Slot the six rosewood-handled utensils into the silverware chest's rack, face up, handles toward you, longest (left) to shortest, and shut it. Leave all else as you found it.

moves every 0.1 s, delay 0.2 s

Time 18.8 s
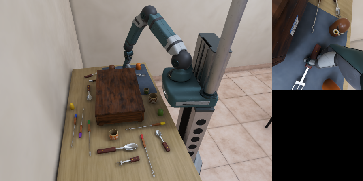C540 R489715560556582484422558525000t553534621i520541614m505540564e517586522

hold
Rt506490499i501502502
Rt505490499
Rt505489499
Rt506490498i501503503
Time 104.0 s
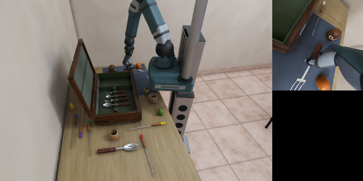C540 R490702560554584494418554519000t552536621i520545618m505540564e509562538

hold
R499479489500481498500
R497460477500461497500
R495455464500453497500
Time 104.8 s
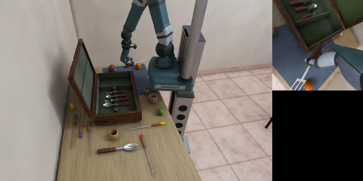C540 R487683545548581532428558462000t552536621i520545618m505540564e521551518

R490487433500455498500
R491492433500456498500
R492496433500455499500
R493500434500456499500
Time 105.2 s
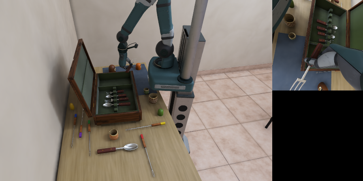C540 R482676519521580556469560426000t552536621i520545618m505540564e531548505

R494503434500457499500
R495507435500457500500
R496510436500457500500
R498513437500457501500
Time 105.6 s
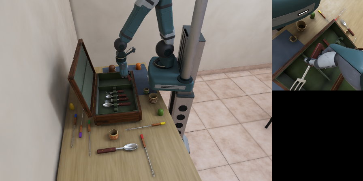C540 R477676491484580558520560423000t552536621i520545618m505540564e530548500

R499517437499457501500
R501522439499457502500
R503524442499457502500
R505524450499460502500
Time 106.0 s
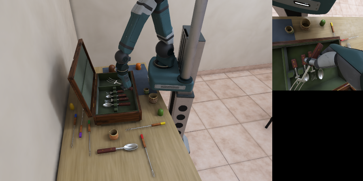C540 R475682464452580537562560449000t552536621i520545618m505540564e522550489

R505522459499466502500
R504516472499476502500
R503509484499486501500
R502504493
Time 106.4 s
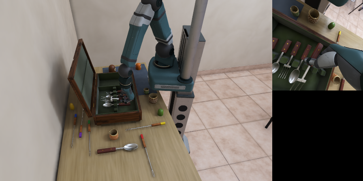C540 R476692443439579506578562487000t552536621i520545618m505540564e516556474

R500501498500498500500
hold
hold
R501513499
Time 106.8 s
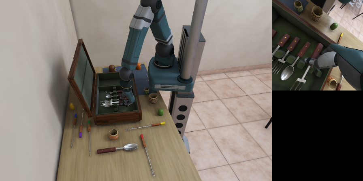C540 R476693440438578501578562494000t552536621i520545618m505540564e515558471

R502525497
R501528497
R501524499
R501520501
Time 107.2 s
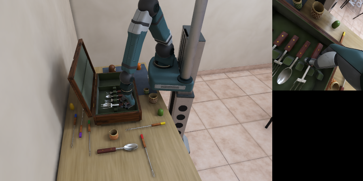C540 R476700439438578501578562494000t552536621i520545618m505540564e512561467

R500515500
R500509500
hold
Rt494506500i500499499
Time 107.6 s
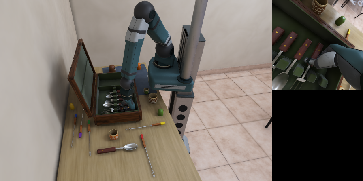C540 R476708439438578501578562494000t552536621i520543617m505540564e508566462

hold
hold
Rt506493499
Rt505493499
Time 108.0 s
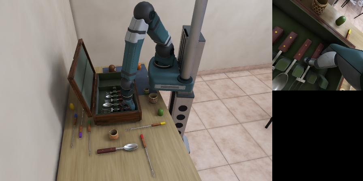C540 R477708439438578501578562494000t553536620i520542616m505540564e507567461

Rt504495499i500501501
Rt504495498
Rt505497498i500503502
Rt505499498i500504502
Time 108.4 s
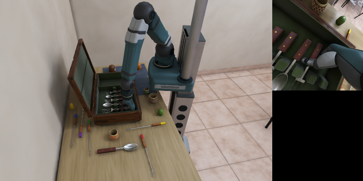C540 R477708439438578501578562494000t558530619i520541615m505540564e507567461

Rt504501499i500505503
Rt504502498i500506503
Rt504502498
Rt504501497
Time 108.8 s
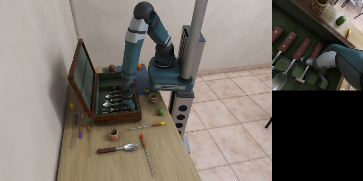C540 R476708439438578501578562494000t563528617i520541616m505540564e507567461

Rt504501498
Rt503501498i499504502
R500498499t505500497
R500486497
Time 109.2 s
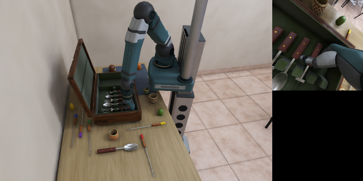C540 R476708439438578501578562494000t568530614i520542616m505540564e507567461

R500472495500499500500i500502500
R503462490500496500500t498502501i501498499
R505459484501494499500t495503502
R508460474503491498500t494504502i501498500
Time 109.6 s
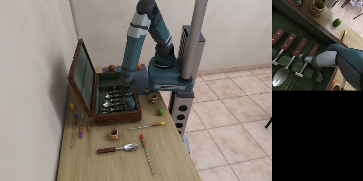C540 R477700437438578500578562495000t573530612i519545618m505540564e511563464

R512464466503487498500t495503502
R516470459503485498500
R519476456503483498500
R518481460502483499500
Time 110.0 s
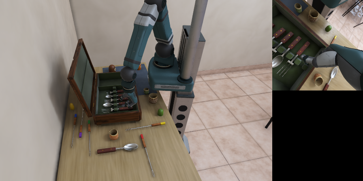C540 R481683425440580493579560510000t566534614i520543617m505540564e520557470

R516484467501485499500t499501500
R510487479500488500500
R505491489500492500500
R501496496500496500500
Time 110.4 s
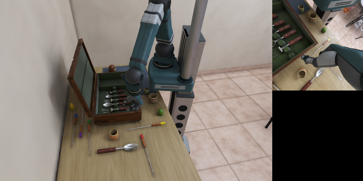C540 R489675409445581482576558529000t565535615i520543617m505540564e525557466

hold
hold
R500500501
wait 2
B499500498
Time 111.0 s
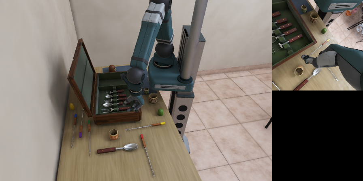C540 R489674407446581479574558533000t565535615i520543617m505540564e526557466

B498500491
B496500480
B494500469
R499500501 B491500459
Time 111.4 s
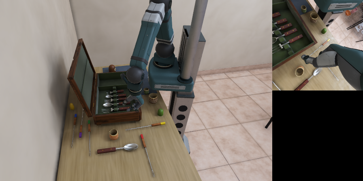C540 R488674408445581480575558532000t565535615i520543617m505540564e526557466

B489500450
B487501442
B486501435
B485501430
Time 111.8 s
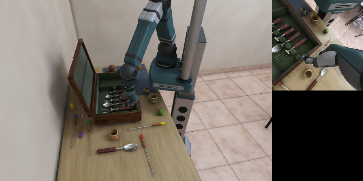C540 R481674417443581487578558522000t565535615i520543617m505540564e526557470

B484501425
R500499501 B483501421
B482501419
B482501419
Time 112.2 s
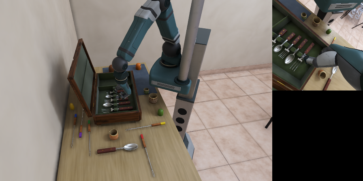C540 R471674435442581499581558505000t565535615i520543617m505540564e526557476

R500500500 B482501420
B483501421
B484501425
B485501430
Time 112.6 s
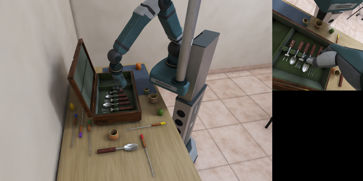C540 R465674456443581513580558485000t565535615i520543617m505540564e528557483

B486501437
B488501444
R500500499 B490501452
B492501462
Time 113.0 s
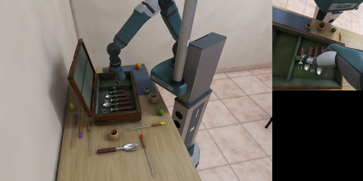C540 R464674475447581524575558469000t565535615i520543617m505540564e532557489

B493501472
B496500482
B498500492
R500500499 B495500498
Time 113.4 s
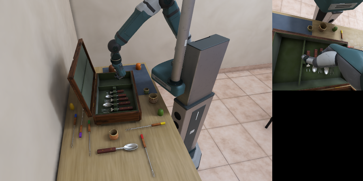C540 R465674485450581530572558462000t565535615i520543617m505540564e534557491

R500500499 B486500498
B476500496
B465501493
B456501491
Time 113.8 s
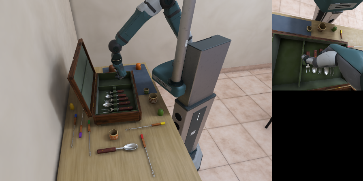C540 R467674483451581530571558461000t565535615i520543617m505540564e535557490

B448501491
B442501490
B437501488
B434501487
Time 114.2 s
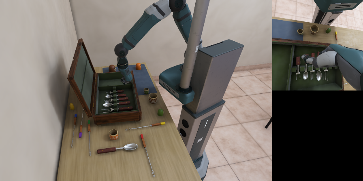C540 R477674469452581532570558459000t565535615i520543617m505540564e545557476

B431501487
B431501486
B434501486
B438501487
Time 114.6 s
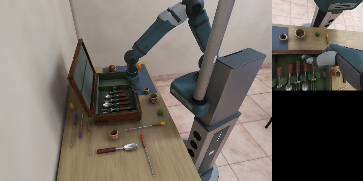C540 R492674449453581534568558456000t565535615i520543617m505540564e560557453

B443501489
B449501490
B457500492
B466500494
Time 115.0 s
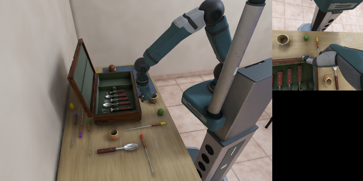C540 R504674430454581536566558453000t565535615i520543617m505540564e573557431

B476500495
B487500496
hold
hold
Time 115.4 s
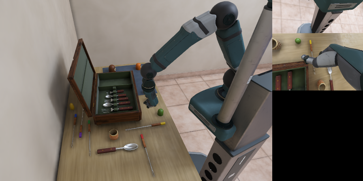C540 R510674420455581537566558452000t565535615i520543617m505540564e580557419

hold
hold
hold
R486511481500492498500 B500500500
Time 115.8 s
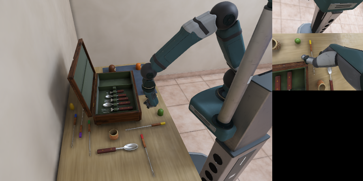C540 R510674420455581537566558452000t565535615i520543617m505540564e580557418

R473522463500484497500
R466528453500481496500
R467527453500481496500
R468526455500481497500
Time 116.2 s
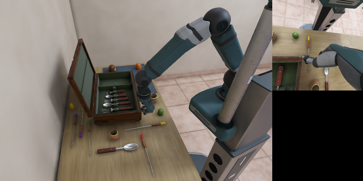C540 R503680410453583530574556462000t565535615i520543617m505540564e573561414

R467526455500482497500
R466527454500483497500
R467526455500483497500
R471523461499485497500
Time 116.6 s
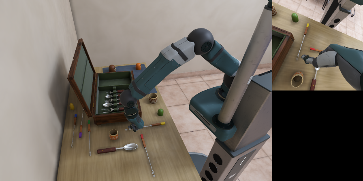C540 R488691390452586517585551484000t565535615i520543617m505540564e558576404

R476519467499488498500
R483513478499492499500
R490507488500496500500
R496503495500498500500
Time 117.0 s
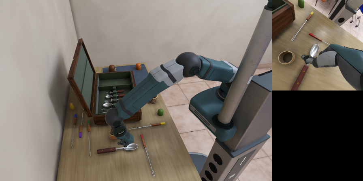C540 R477701373454588507589546501000t565535615i520543617m505540564e548596394

hold
hold
hold
R488511499500501501500t501499500
R476523497
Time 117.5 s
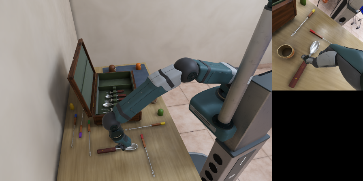C540 R475702371454589506589546503000t565535615i520543617m505540564e547601392

R477528497500501500500
R484525498t501499500
R492521500
R497517500
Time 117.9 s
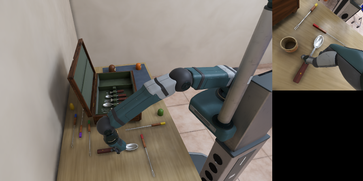C540 R468710370454589506589546502000t565534615i520543617m505540564e543614391

R499510500t501499500
hold
R500501500i500502502
Rt501499500i500503502
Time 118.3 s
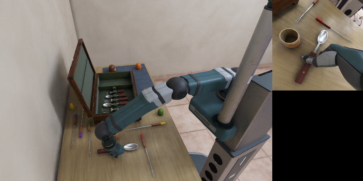C540 R466717370454588506589546502000t566533615i520541616m505540564e541623391

R500501500t491496504i500504503
Rt491495504i500506503
Rt490504503
Rt490511502i501506503
Rt490511502
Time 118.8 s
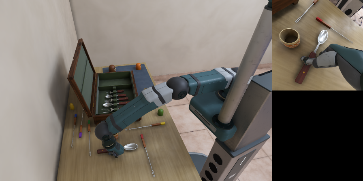C540 R466717370453588506588547502000t561530618i520541617m505540564e541623391

Rt490511501i501506503
Rt490511500
Ri501505503
Rt490511500
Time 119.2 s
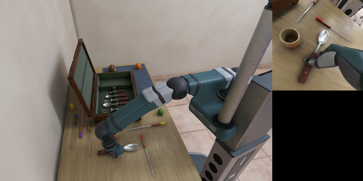C540 R465716370453588506588547502000t554536620i520543617m505540564e541623391

Rt492508500i500503502
Ri500502502
Ri500501501
hold
R501501500
R501491500
R501479501
R500466501
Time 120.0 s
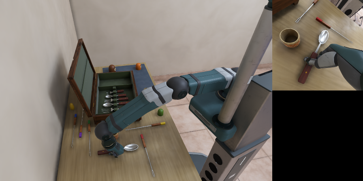C540 R466716370453588506588547502000t554537619i520543618m505540564e541623391

R500462501
R500475500
R500491500
hold
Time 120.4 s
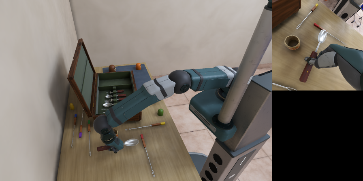C540 R466704370453588506588547502000t552540619i521548620m505540564e543614392

hold
R502495512502518503500
R502490524503536506500
R502486530503543508500
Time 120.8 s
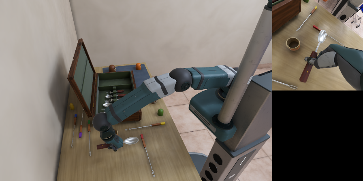C540 R466702370453588506588547502000t552540619i521548620m505540564e543612392

R503486531502544508500
R503485532501544507500
R503484534500544507500
R504483535499544508500
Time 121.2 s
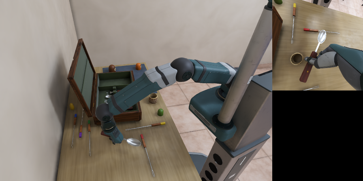C540 R467697383457583536570556456000t552540619i521548620m505540564e544602398

R505483536498543508500
R506483536497543508500
R507483537496543508500
R507485537495543508500
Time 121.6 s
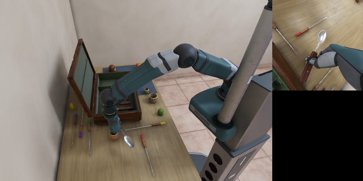C540 R469690399479580557523560424000t552540619i521548620m505540564e548591406

R508488537494543508500
R508492537493543508500
R509495536492543508500
R509499535492543508500
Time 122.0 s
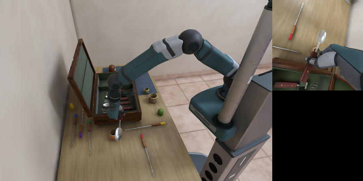C540 R473684414506583556464554424000t552540619i521548620m505540564e553580415

R509504535491543508500
R509509533490542508500
R509513531490541507500
R509515527490537507500
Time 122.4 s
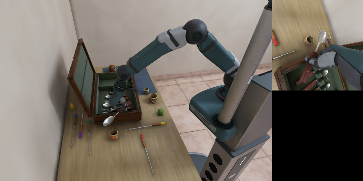C540 R478684429526591534419539457000t552540619i521548620m505540564e558574424

R507514522491531506500
R505510515494521504500
R503506509497512502500
R502503504499505501500
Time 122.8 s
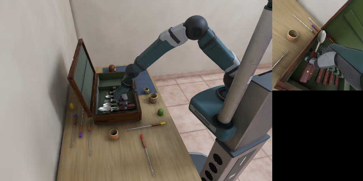C540 R481690439527596505404527502000t552540619i521548620m505540564e560573430

hold
hold
hold
R499513501500501500500
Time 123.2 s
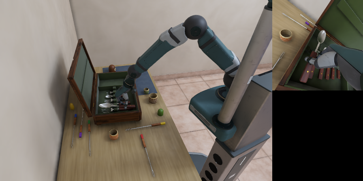C540 R482692441525597499404525512000t552540619i521548620m505540564e560573431

R498525501
R498528501500501500500
R499524500
R500520500500501501500
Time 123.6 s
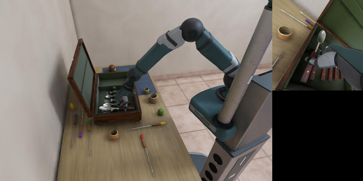C540 R481699441526597498404526512000t552540619i521548620m505540564e557576432

R501516500
R501509500
hold
hold
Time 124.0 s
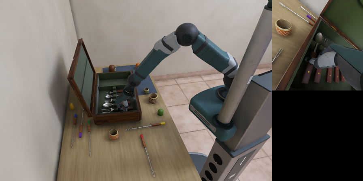C540 R481707441525597498404525513000t552540619i521548620m505540564e553581433

R500501500t506493499i500494497
Rt506494498
Rt506495498i499494496
Rt506495497i499495496
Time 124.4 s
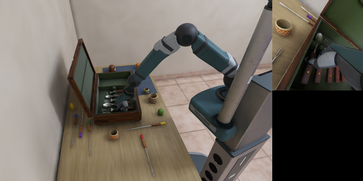C540 R481707441525597498404525513000t555537619i521545619m505540564e553581433

Rt504497499i500499500
Rt502499500i500502502
Rt501502500
Ri500502501
